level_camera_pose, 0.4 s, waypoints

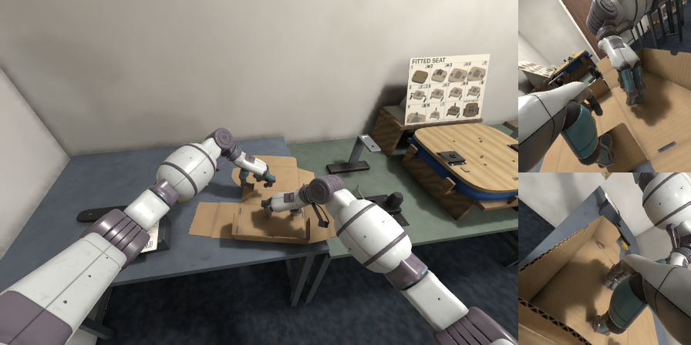R 87 716 521, 1 94 35, -99 -3 10, 72, tips 22 13 153, 30 105 154, 6 105 155. L -3 683 626, 14 99 -1, -99 14 9, 28, tips 24 -24 134, 25 -91 135, 9 -54 93. Base. Head 5 44. Camera 741, 0 69 72, 100 0 0
R522679380501594535401497510072t500500500i500500500m500500500 L499671407514599499401514509028t500500500i500500500m500500500 B500500500 E500500

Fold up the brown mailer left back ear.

R523683381503594534401499511073t500499501i500499500m500500499 L487672408503598482401505509027t501499499i500499500
